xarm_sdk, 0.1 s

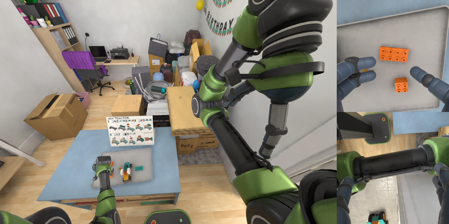R 276 -198 1592, 0 0 -100, 100 0 0, 126, tips 0 -75 146, 12 74 147, -12 74 147. L 448 447 849, 0 -1 -100, 21 98 -1, 50, tips 0 35 134, 12 -33 133, -12 -32 133. Base. Camera 116 -5 1794, 71 -6 -70, -8 -100 0
right.set_servo_cartesian([276.0, -198.3, 1591.9, -179.8, 0.0, 90.0])
right.set_gripper_position(850)
right.move_thumb(0.0, -74.8, 145.6)
right.move_index(11.5, 73.6, 146.7)
right.move_middle(-11.5, 73.6, 146.7)
left.set_servo_cartesian([448.4, 447.0, 849.1, -179.5, 0.1, 167.8])
left.set_gripper_position(339)
left.move_thumb(0.0, 34.9, 134.3)
left.move_index(11.5, -32.7, 133.2)
left.move_middle(-11.5, -32.4, 133.4)
base.move(0.0, 0.0, 0.0)

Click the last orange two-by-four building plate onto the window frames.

right.set_servo_cartesian([275.7, -198.6, 1591.9, -179.8, 0.0, 90.0])
left.set_servo_cartesian([447.6, 446.5, 827.6, -179.9, -0.1, 167.8])
left.set_gripper_position(321)
left.move_thumb(0.0, 33.7, 131.7)
left.move_index(11.5, -31.0, 131.5)
left.move_middle(-11.5, -31.9, 131.4)
base.move(0.0, -0.1, 0.0)
